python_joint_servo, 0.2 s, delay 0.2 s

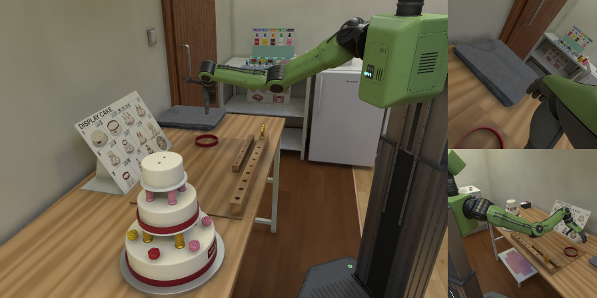R joints 35 46 59 -96 81, 472 -644 171, 0 0 -100, -32 -95 0, 96, tips 15 -24 116, 21 118 117, 4 118 118, -13 119 115. Torso joints 768. Base. Camera 823 781 676, -26 -86 -44, -95 30 -3
arm.servo_j([0.607, 0.808, 1.029, -1.682, 1.405])
arm.gripper.move(0.096)
arm.move_thumb(0.015, -0.024, 0.116)
arm.move_index(0.021, 0.118, 0.117)
arm.move_middle(0.004, 0.118, 0.118)
arm.move_ring(-0.013, 0.119, 0.115)
torso.move(0.768)
base.move(0.000, 0.000, 0.000)

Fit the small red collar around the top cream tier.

arm.servo_j([0.594, 0.794, 1.017, -1.646, 1.400])
arm.move_thumb(0.015, -0.024, 0.115)
arm.move_index(0.021, 0.119, 0.117)
arm.move_ring(-0.012, 0.119, 0.115)
